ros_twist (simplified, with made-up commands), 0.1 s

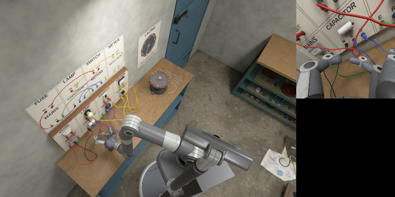R 494 490 950, 78 60 -16, 40 -68 -62, 19, tips 0 -22 158, 30 124 158, 0 20 160, -30 124 158. Base. Camera -119 443 2381, 47 -26 -85, -38 -92 7

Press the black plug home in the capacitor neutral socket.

twist: {linear: {x: 0.072, y: 0.039, z: -0.008}, angular: {x: 0.08, y: -0.08, z: -0.11}}
gripper: {position: 0.019}
thumb: {thumb_x: 0.000, thumb_y: 0.000, thumb_z: 0.000}
index: {index_x: 0.000, index_y: 0.000, index_z: 0.000}
middle: {middle_x: 0.000, middle_y: 0.000, middle_z: 0.000}
ring: {ring_x: 0.000, ring_y: 0.000, ring_z: 0.000}
cmd_vel: {linear: {x: 0.000, y: 0.000}, angular: {z: 0.00}}
